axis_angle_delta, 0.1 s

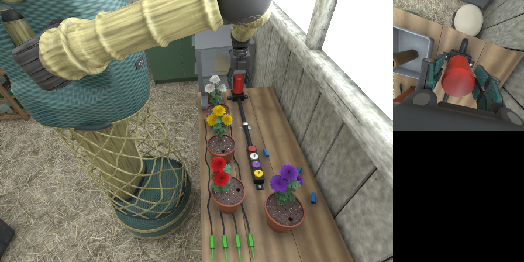R 540 243 90, 0 0 -100, 96 28 0, 66. Camera 610 -649 657, -23 67 -70, 97 24 -9

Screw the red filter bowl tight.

position: -0.1 0.0 0.0; rotation: 0.00 -0.02 1.00 25.8
